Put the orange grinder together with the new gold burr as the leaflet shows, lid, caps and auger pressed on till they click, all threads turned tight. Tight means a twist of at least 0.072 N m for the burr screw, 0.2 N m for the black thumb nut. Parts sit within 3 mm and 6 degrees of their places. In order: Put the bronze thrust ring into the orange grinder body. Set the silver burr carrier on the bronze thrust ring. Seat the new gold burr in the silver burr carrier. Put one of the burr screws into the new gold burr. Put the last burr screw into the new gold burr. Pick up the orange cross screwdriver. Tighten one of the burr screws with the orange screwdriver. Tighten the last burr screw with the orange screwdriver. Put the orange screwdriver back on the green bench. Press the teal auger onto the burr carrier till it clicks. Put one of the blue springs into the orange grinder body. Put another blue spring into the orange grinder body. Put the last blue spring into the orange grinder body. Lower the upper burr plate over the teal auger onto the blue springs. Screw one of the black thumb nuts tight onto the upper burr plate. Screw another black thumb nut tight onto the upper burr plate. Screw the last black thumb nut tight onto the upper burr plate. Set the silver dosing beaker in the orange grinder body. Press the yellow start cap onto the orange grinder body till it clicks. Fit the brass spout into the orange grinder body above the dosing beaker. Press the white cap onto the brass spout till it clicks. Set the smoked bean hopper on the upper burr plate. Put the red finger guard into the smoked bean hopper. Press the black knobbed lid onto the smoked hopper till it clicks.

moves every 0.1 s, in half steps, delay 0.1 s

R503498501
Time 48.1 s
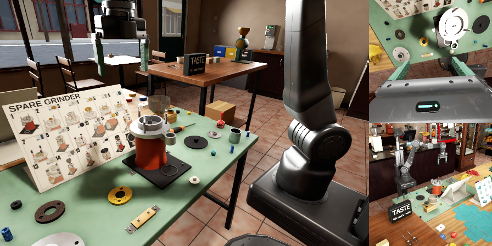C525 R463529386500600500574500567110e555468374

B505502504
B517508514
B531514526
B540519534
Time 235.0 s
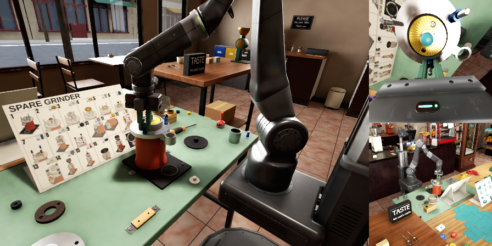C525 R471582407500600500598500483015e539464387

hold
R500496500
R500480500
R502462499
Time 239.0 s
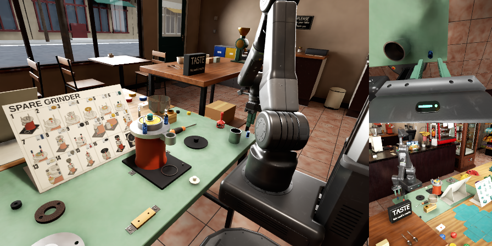C525 R593610484500600499565501576036e577472438

hold
hold
hold
R499520498
R499542498502498499500
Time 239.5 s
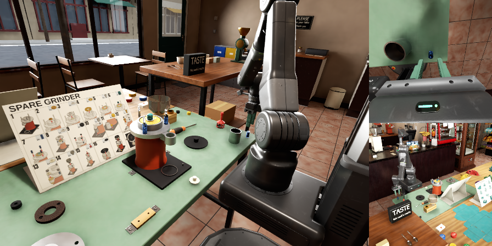C525 R592610484500600499565501576036e576472438

R499550498
R499548498
R499540496
R499532496
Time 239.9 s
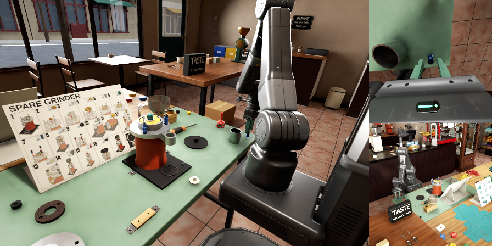C525 R592620484500600500564500577036e576478447

R499518498
hold
hold
hold
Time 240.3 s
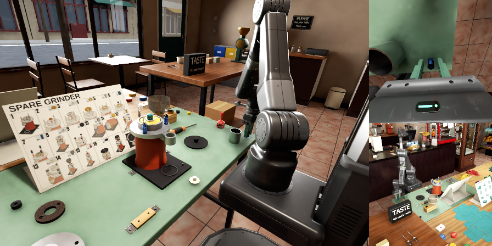C525 R592625484500600500564500577036e576481451

hold
R499498498
hold
hold
R499498498
hold
hold
R499498498500500500464
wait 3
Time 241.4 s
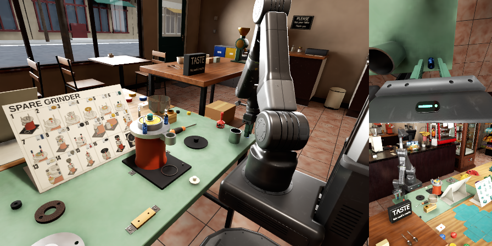C525 R592624484500600500564500577032e576480451

hold
hold
R499496498
R499478498
R494458496
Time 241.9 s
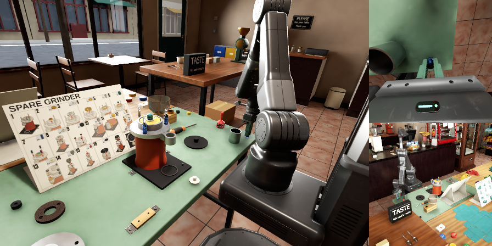C525 R592624484500600500564500577015e576480451

R474438486
R449426477
R427424470
R412428465
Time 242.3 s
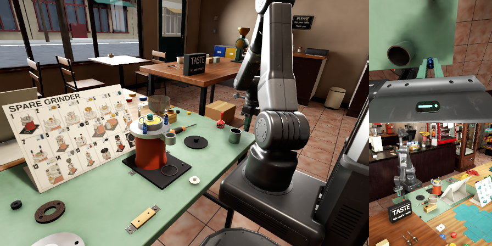C525 R586612481500600500564500577015e573472438

R405434463
R402438460
R402440460
R399442459
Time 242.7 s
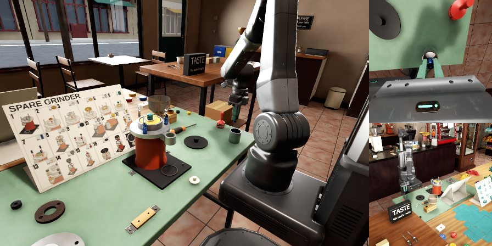C525 R566597473501600500564499577015e566464418

R397446460
R397448460
R397448460
R395450458
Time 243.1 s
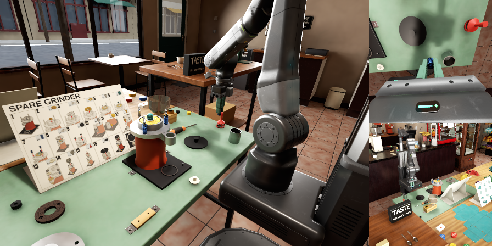C525 R541583463501600501564499577015e564459400

R395452458
R395454458
R393454459
R393456459
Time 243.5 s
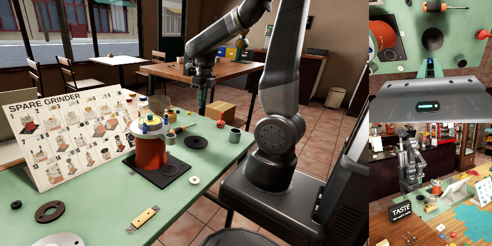C525 R521574455501600501564499577015e564459395

R393458459
R390460458
R390462458
R390466458
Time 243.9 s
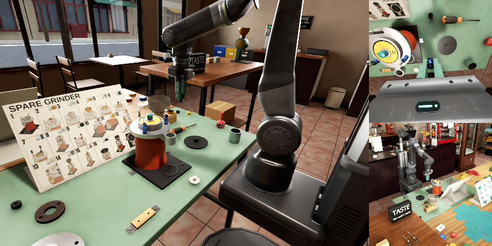C525 R498564446501600501564499577015e559460394

R388470459
R388478459
R397494460
R412510465
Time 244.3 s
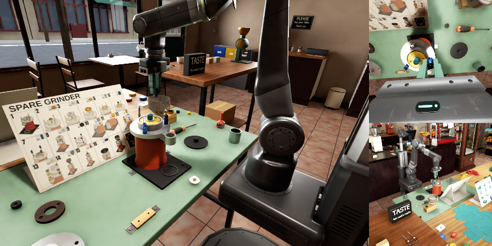C525 R473558437501600501564499577015e547462394

R447528479
R483536494
R500524500
hold
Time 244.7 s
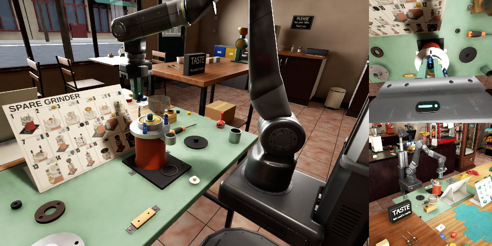C525 R461563432500600500564500577015e536466395

hold
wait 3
R503500501
R504500500
hold
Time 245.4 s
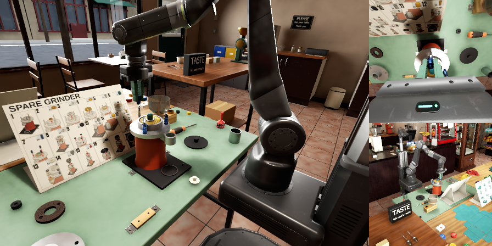C525 R461564432500600500564500577015e536466395

R503498501
hold
hold
hold
hold
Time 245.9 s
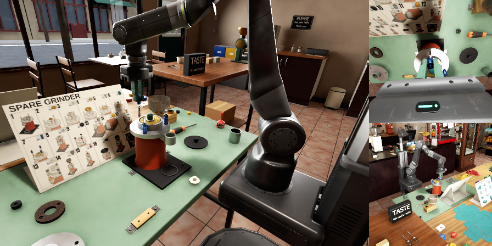C525 R461564432500600500564500577015e536466395

hold
R502504499
R502508499
R502512499
R502512499
R502514499
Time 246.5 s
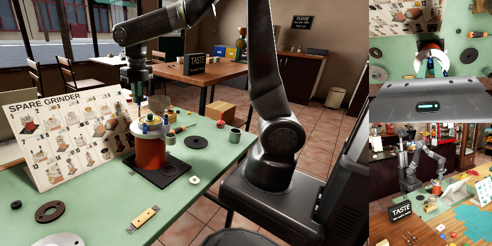C525 R461566432500600500564500577015e535466395

R502516499
R502520499
R504528500
R503540501
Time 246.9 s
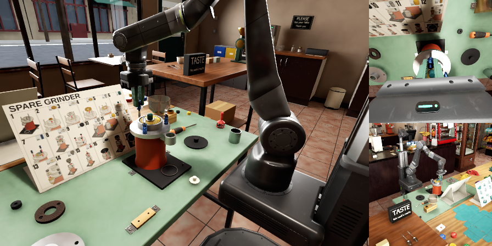C525 R461570432500600500564500577015e534467396

R502546499
R502540499
R502528499
R502516499
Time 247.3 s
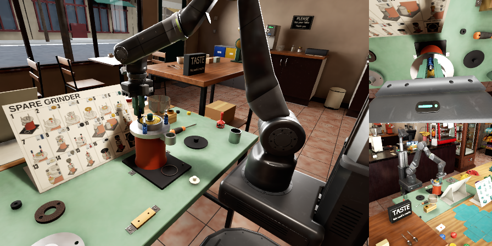C525 R461579432500600500564500577015e529469397

R502508499
hold
R504502500
hold
hold
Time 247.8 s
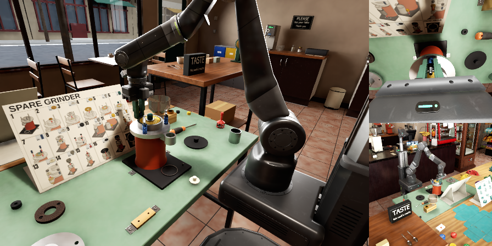C525 R461582432500600500564500577015e528470397

R502502499500500500540
R502502499500500500540
R502502499500500500540
R502502499500500500540
R502498499500500500532
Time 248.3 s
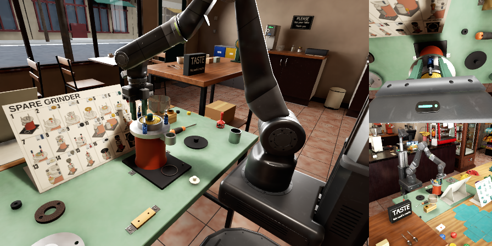C525 R461582432500600500564500577051e528470397

hold
hold
hold
R503498501
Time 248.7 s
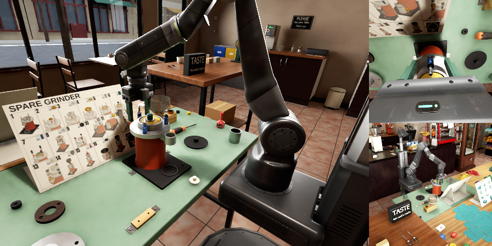C525 R461582432500600500564500577072e528470397

hold
R502496499
R502480499
R502462499
R503450497
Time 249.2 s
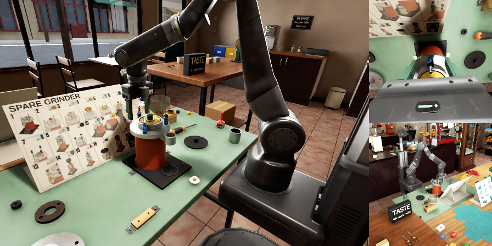C525 R461579432500600500564500577072e529470397

R501446491
R492438467
R485436437
R477454410
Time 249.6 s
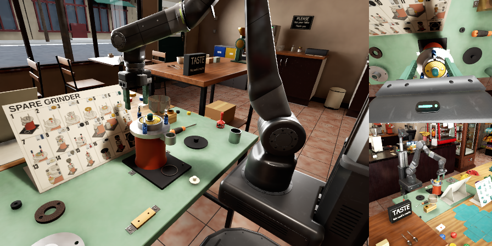C525 R459565425500600500564500577072e536466392

R473482395
R471502389
R471512389
R472522391
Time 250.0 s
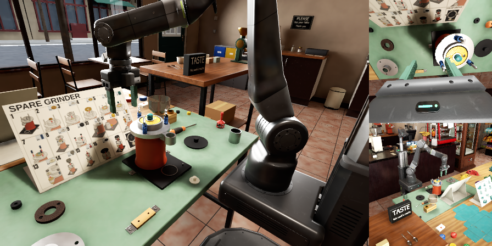C525 R453564404500600501564499577072e535466386

R472528391
R473532393
R473536395
R471540395
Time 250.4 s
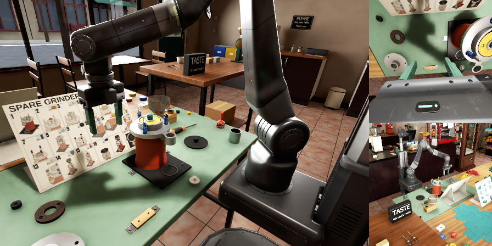C525 R447570380500600501564499577072e530468378

R474542397
R475544398
R473546399
R473550399
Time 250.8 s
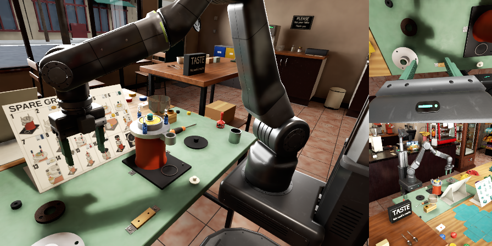C525 R439581354500600501564499577072e519476364

R475552400
R477556404
R476558407
R476562413
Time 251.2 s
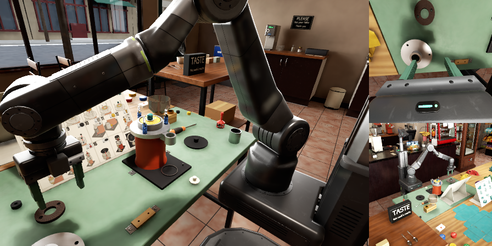C525 R434592335500600501564499577072e512484355

R480562424
R487554447
R493542471
R498522488
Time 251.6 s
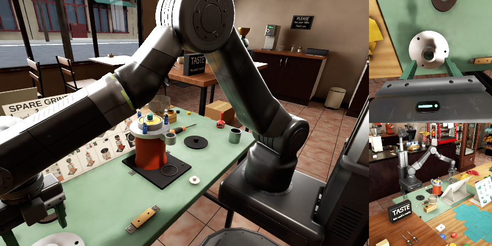C525 R430605320500600501564499577072e505495344

R501506497
hold
hold
hold
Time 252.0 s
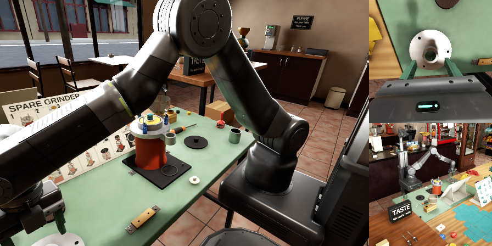C525 R430607319500600500564500577072e504497343

hold
R501520502
R501542502
R501552502
R503550501
R503544501
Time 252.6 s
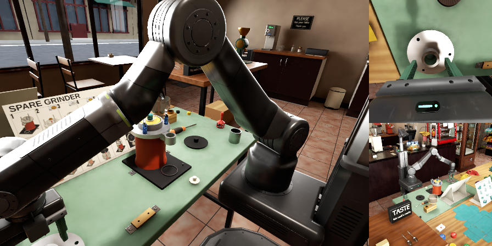C525 R430615319500600500564500577072e501501341

R503534501
R503518501
hold
hold
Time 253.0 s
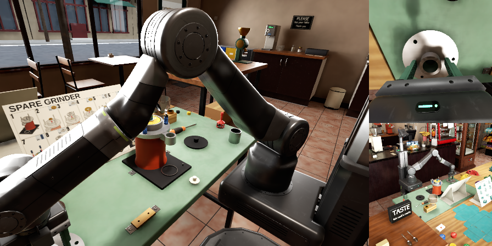C525 R430622319500600500564500577072e499505340

hold
R501498502500500500460
R501498502500500500460
R502498499500500500460
R502498499
hold
R501498502500502500460
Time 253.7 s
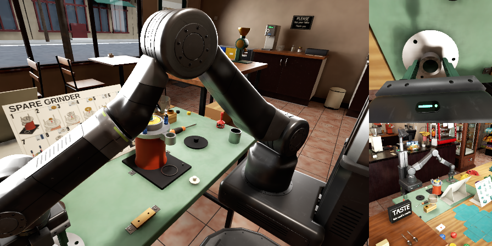C525 R430622319500600500564500577050e499505340

R501498502498502501490
R501498502498500501490
R503488501500500500490
R503470501
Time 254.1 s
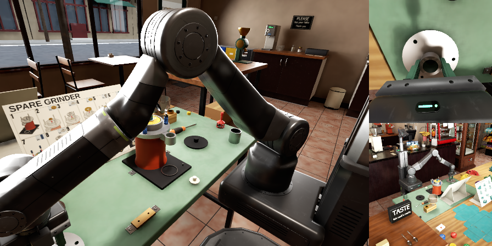C525 R430622319500600500564500577051e499505340

R507442514500502500500
R516418537500504500500
R523410555499508503500
R530410570500510500500
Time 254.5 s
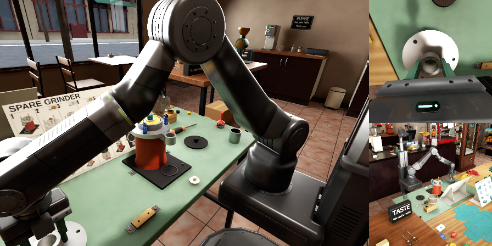C525 R431612323501600500566500575051e503498344

R534414579500512500500
R535418583500512500500
R537420582500512500500
R538422584502514499500
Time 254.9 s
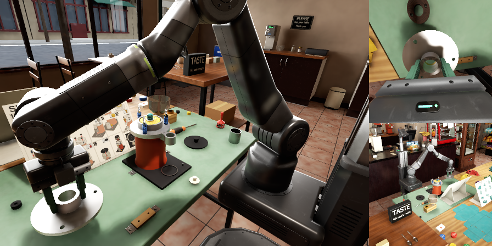C525 R438594340500600499572501570051e513483356

R537424588502514499500
R538426590500514500500
R538428590500514500500
R540430590500514500500
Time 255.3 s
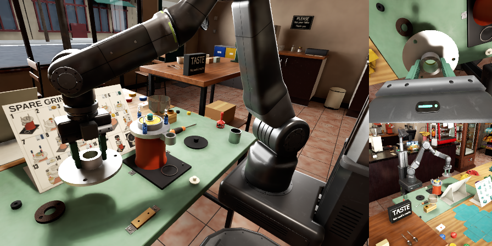C525 R446578359500600500579500562051e526472368

R541432592500514500500
R541434593502514499500
R540436596502514499500
R541440598500514500500
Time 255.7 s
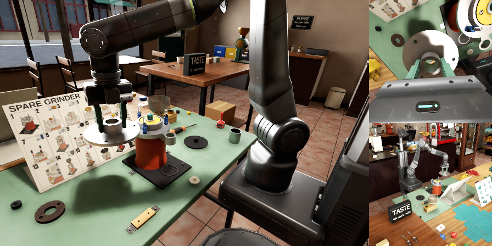C525 R455564379500600500585500553051e538465377

R542446600500514500500
R544450601500514500500
R546462605502512499500
R547478608502512499500
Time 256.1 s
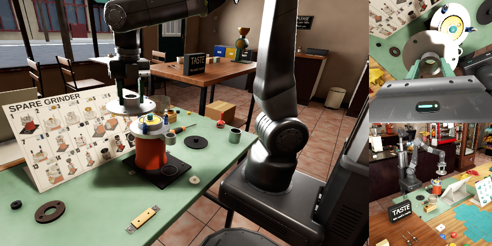C525 R464553400500600499590500543051e549461384

R540508594500510500500
R528542569500508500500
R517558539502506499500
R508552516
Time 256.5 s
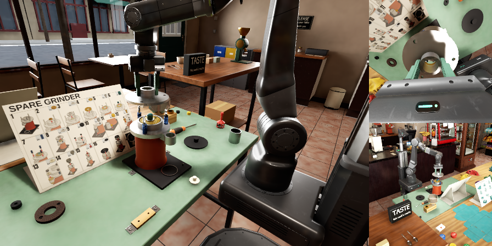C525 R472556420500600499593500536051e551461389

R503534503
hold
R502498499
hold
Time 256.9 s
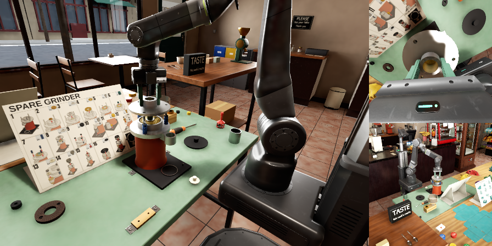C525 R473564422500600500594500535051e548462390

hold
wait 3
R502500499
R502506499501502502500
R502508499
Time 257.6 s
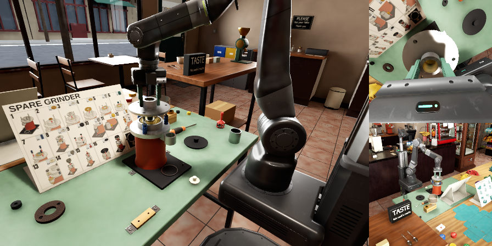C525 R473565422500600500594500535051e548462390

R504508499500500500500
R502510499
R502514499
R502518499
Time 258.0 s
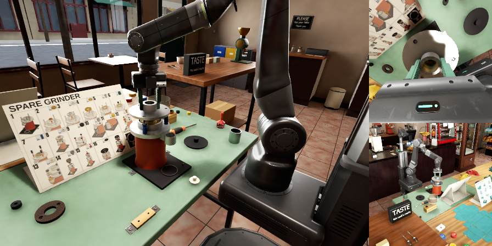C525 R473569422500600500594500535051e546462390

R504520499
R502516499
R503508501
R503500501
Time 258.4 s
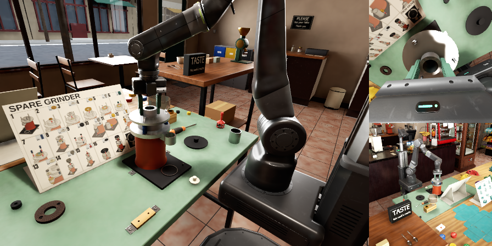C525 R473573422500600500594500535051e544463391

hold
R502498499
hold
R502500499500500500510
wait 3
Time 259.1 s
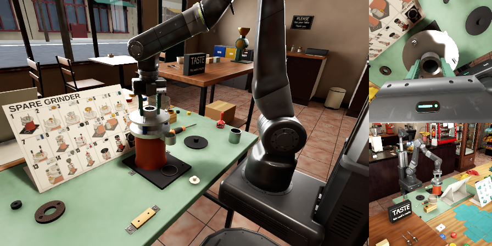C525 R473574422500600500594500535059e543463391

hold
hold
R502496499
R502482499
R503464501
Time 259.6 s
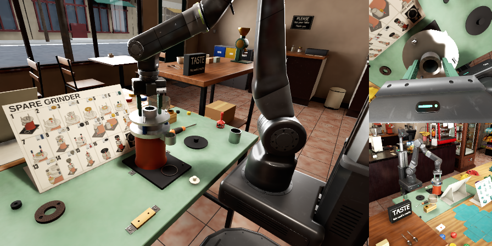C525 R473573422501600500594500535061e543463391

R503450501
R503446507500496500500
R504462545500484500500
R509486586500472500500
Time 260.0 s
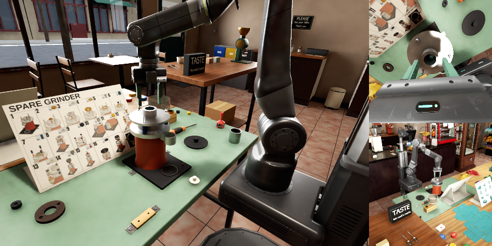C525 R473563424500600500593500538061e548462390

R508514606500464500500
R508536608500458500500
R509556603500452500500
R508568595500450500500
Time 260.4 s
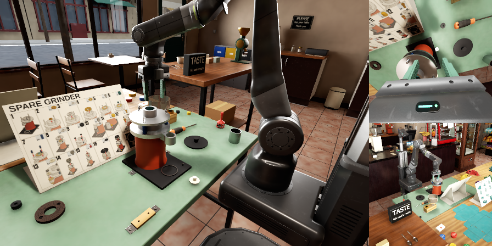C525 R475567446500600499578500563061e543464398

R508580585503450501500
R507590574503450501500
R506600562502452499500
R506606549500454500500
